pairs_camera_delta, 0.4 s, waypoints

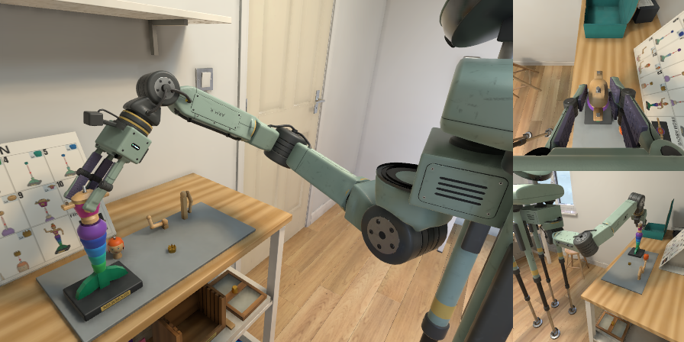R -310 48 541, -46 86 -22, -78 -27 56, 37. Base. Camera 498, 5 -92 -39

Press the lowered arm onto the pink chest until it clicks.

position x=+3 y=-3 z=+3 rotation rx=+0.1 ry=+0.0 rz=-0.1 grip=+7 | base forward=+0 left=+0 turn_left=+0.0
